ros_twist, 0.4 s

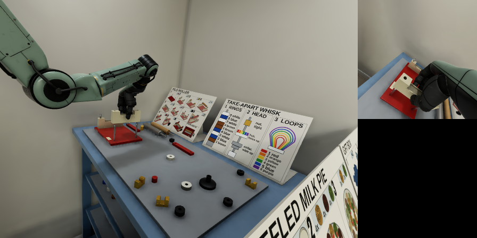R 621 208 152, 0 0 -100, 5 100 0, 18, tips 19 37 148, 30 74 150, 8 74 150, -13 51 67. Base. Camera 229 -540 370, 68 69 -25, 73 -68 13

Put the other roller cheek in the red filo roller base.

twist: {linear: {x: 0.003, y: -0.002, z: -0.016}, angular: {x: 0.01, y: -0.03, z: 0.02}}
gripper: {position: 0.003}
thumb: {thumb_x: 0.000, thumb_y: 0.000, thumb_z: 0.000}
index: {index_x: 0.000, index_y: 0.000, index_z: 0.000}
middle: {middle_x: 0.000, middle_y: 0.000, middle_z: 0.000}
ring: {ring_x: 0.000, ring_y: 0.000, ring_z: 0.000}
cmd_vel: {linear: {x: 0.000, y: 0.000}, angular: {z: 0.000}}
